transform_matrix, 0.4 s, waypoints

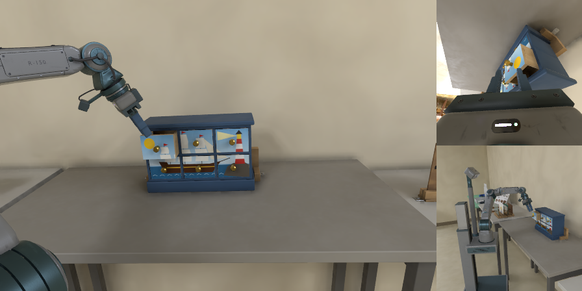R 530 102 229, 35 -29 -89, 64 77 1, 32. Base. Camera -103 -377 416, 88 36 -30, 36 -93 -5
matrix: -0.683 0.639 0.354 0.530 0.572 0.769 -0.285 0.102 -0.454 0.008 -0.891 0.229; gripper: 0.032
base: 0.000 0.000 0.000

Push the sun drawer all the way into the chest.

matrix: -0.877 0.061 0.477 0.517 0.073 0.997 0.008 0.082 -0.475 0.041 -0.879 0.212
